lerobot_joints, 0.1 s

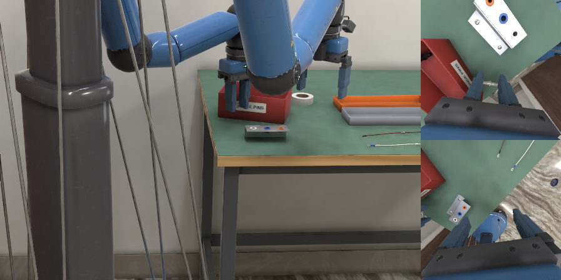R joints -19 21 96 0 -114 -172, 528 -64 953, 4 1 -100, 19 -98 -1, 94. L joints -6 10 93 0 -103 92, 497 170 860, 0 1 -100, -100 8 0, 34. Torso joints 731. Camera -748 -989 1416, 66 66 -36, 72 -70 3
{"right_j1.pos": -18.7, "right_j2.pos": 20.7, "right_j3.pos": 95.5, "right_j4.pos": 0.0, "right_j5.pos": -114.0, "right_j6.pos": -172.4, "right_grip.pos": 100, "left_j1.pos": -6.4, "left_j2.pos": 10.3, "left_j3.pos": 93.2, "left_j4.pos": -0.4, "left_j5.pos": -103.3, "left_j6.pos": 91.6, "left_grip.pos": 36, "t1.pos": 731.3}

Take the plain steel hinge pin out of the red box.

{"right_j1.pos": -18.7, "right_j2.pos": 20.7, "right_j3.pos": 95.5, "right_j4.pos": 0.0, "right_j5.pos": -114.0, "right_j6.pos": -172.5, "right_grip.pos": 100, "left_j1.pos": -6.8, "left_j2.pos": 8.9, "left_j3.pos": 89.3, "left_j4.pos": -0.4, "left_j5.pos": -98.0, "left_j6.pos": 96.5, "left_grip.pos": 0, "t1.pos": 731.4}
